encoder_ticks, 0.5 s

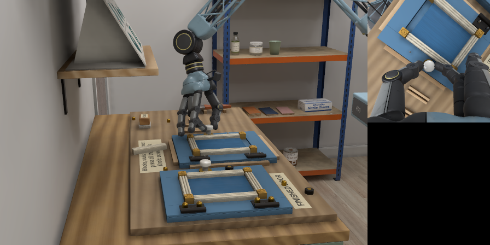R joints 23 38 12 100 11 61 -60, 657 -75 75, -22 35 -91, 76 64 6, 24, tips 0 -24 175, 30 101 175, 0 23 177, -30 95 176. Torso joints 528. Base. Camera 743 1292 507, 0 -95 -30, -100 1 -1
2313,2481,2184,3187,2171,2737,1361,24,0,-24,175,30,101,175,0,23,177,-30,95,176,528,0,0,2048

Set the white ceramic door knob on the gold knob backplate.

2294,2444,2173,3235,2155,2656,1377,29,0,-28,176,30,103,174,0,26,178,-30,98,175,528,0,0,2048
